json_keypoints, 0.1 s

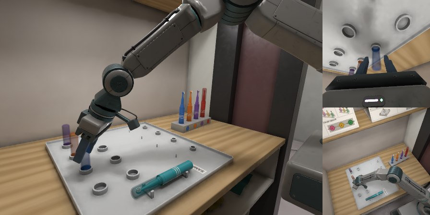R 560 500 61, 31 31 -90, -71 70 -1, 45. Base. Camera 102 627 284, 73 -65 -21, -66 -75 3
{"arm": {"points": [522.6, 463.2, 168.7, 583.3, 477.5, 61.2, 537.4, 523.1, 60.8]}, "base": [0.0, 0.0, 0.000]}

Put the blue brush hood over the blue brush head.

{"arm": {"points": [521.7, 463.4, 168.5, 568.2, 491.8, 60.9, 550.7, 509.2, 60.7]}}
